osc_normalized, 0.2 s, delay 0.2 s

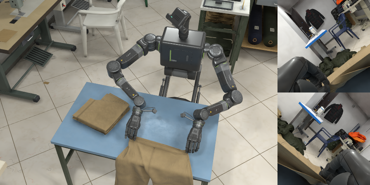R 700 -165 58, 46 -6 -89, 89 6 46, 0, tips 16 40 124, 22 53 126, 3 47 125, -12 47 122, -28 87 110. L 702 171 60, 45 -5 -89, -89 9 -45, 0, tips 18 -49 120, 21 -62 126, 4 -53 124, -12 -51 122, -28 -53 109. Base. Camera 1802 186 1565, -69 -20 -70, -27 96 -1

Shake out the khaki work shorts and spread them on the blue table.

[-0.156, 0.001, -0.002, -0.007, 0.022, -0.001, 1.00, 0.000, 0.000, 0.000, 0.000, 0.000, 0.000, 0.000, 0.000, 0.000, 0.000, 0.000, 0.000, 0.000, 0.000, 0.000, -0.156, 0.002, 0.001, 0.004, 0.020, 0.005, 1.00, 0.000, 0.000, 0.000, 0.000, 0.000, 0.000, 0.000, 0.000, 0.000, 0.000, 0.000, 0.000, 0.000, 0.000, 0.000, 0.000, 0.000, 0.000]
